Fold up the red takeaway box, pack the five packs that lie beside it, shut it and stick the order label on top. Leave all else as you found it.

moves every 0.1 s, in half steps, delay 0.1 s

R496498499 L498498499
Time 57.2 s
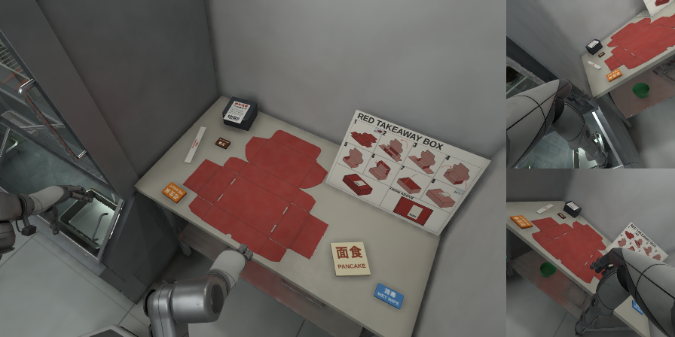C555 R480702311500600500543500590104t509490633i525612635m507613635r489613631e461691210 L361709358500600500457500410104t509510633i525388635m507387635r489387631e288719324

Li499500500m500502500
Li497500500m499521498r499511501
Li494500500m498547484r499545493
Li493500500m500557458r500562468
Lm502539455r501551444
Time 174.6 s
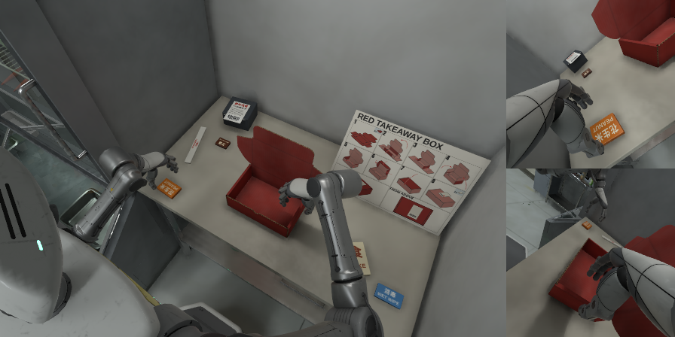C555 R530725372500600500415500552059t512513634i525588635m507589635r488589631e551693277 L415735408500600500442500419078t511496634i525402635m506402635r488402632e352723326

Rt500499500i500503500
Rt498488500i500516497m500508499r501504500
Rt495470496i500531491m500524495r501518497
Rt494459488i500544481m500541486r500531492
Rt496465484i499532484m500538483r500539484
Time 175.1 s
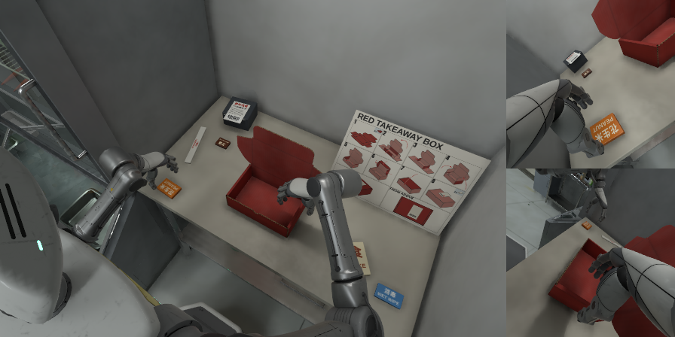C555 R530725372500600500415500552103t509491633i525613629m507606632r489601630e551693277 L415735408500600500442500419078t511496634i525402635m506402635r488402632e352723326

Rt498479486i499521486m500528483r500533483
Rt499491492r500519488
Rt500496495i500504496m500506495r500510492
hold
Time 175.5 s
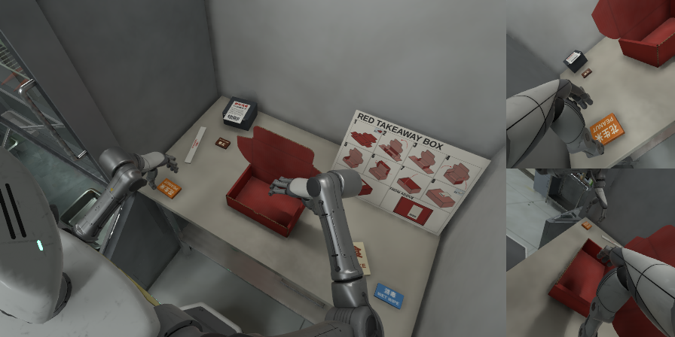C555 R530725372500600500415500552104t506462616i524642612m507642613r489640611e551693277 L415735408500600500442500419078t511496634i525402635m506402635r488402632e352723326

hold
R520506480500514500500t500502502i500497504m500496504r500496504 L501532498
R541512463500530500500t501506504i500493507m500493507r500492508 L501560498502498501500
R551514456500534500500t500508508i500490509m500490509r500489510 L499546496
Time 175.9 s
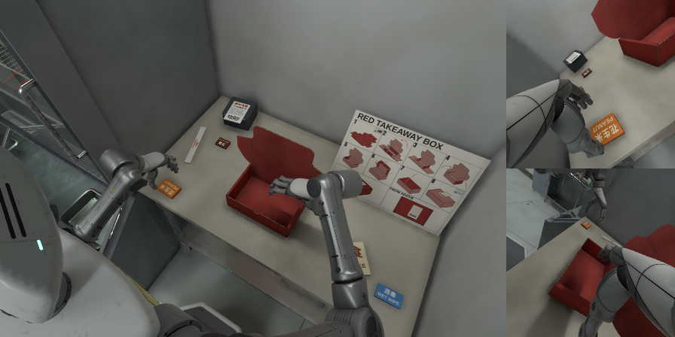C555 R533726370500600500419500558104t506463616i524641614m507641615r489640611e552694271 L415740408500600499442500419078t511496634i525402635m506402635r488402632e352723323

R551512458502534501500t501511509i500489509m500489509r500489509
R548514459500534500500t501507505i500490508r500495504
R548514459501534498500t500504502i500495504m500495504r500495504 L500500500
R548514459501534498500i500496503m500496503
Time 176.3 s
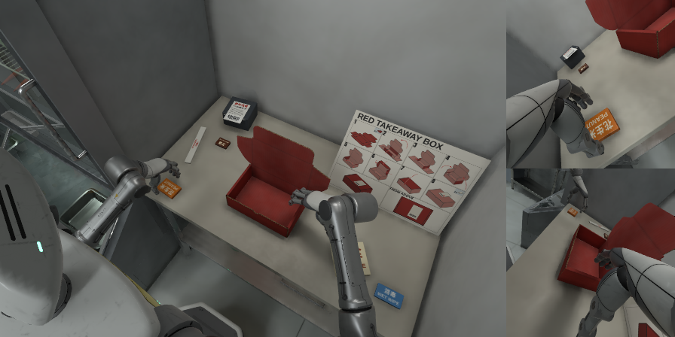C555 R544729361500600500437500577104t507473625i524627625m507629625r489629621e552697257 L415744408500600500442500418078t511496634i525402635m506402635r488402632e352724322

R548514459500534500500r500497502e487516449
R548514459500534500500t500501500
R548514459500534500500
R549514457500534500500t500504502i500497501m500498501
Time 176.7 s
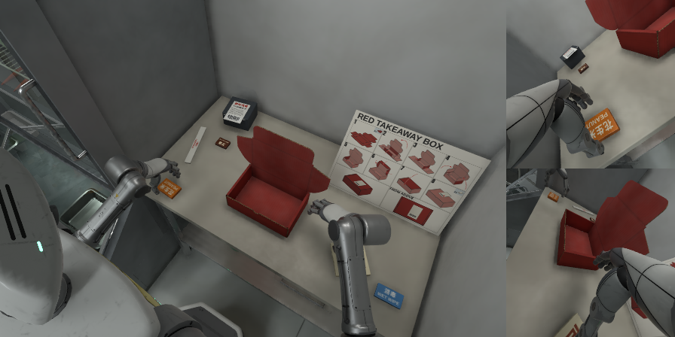C555 R555733352499600500459499591104t507475626i524625627m507625628r489626623e549700246 L415744408500600500442500418078t511496634i525402635m506402635r488402632e352724322

R546514459500534500500t500502500i501500500m499500500
R548514459499536498500m500501500
R548518461499534498500i500502499
R538536467501528498500
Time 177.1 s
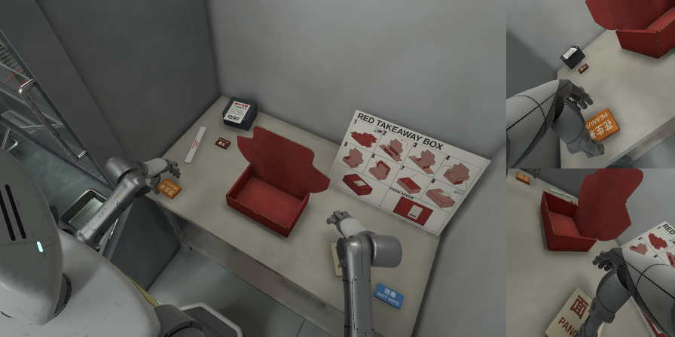C555 R566736344499600500484500599104t507478626i525624627m506625628r489626623e546702237 L415744408500600500442500418078t511496634i525402635m506402635r488402632e352724322

R530550475501522498500
R515538483
R503512495498504499500
R498500499
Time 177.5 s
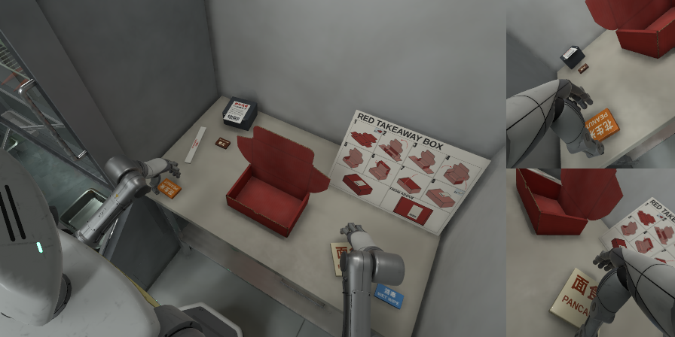C555 R571744339500600500497500600104t507478627i525625627m507626628r489626623e542704234 L415744408500600500442500418078t511496634i525402635m506402635r488402632e352724322

R496498499501500498500
hold
R498496499
hold
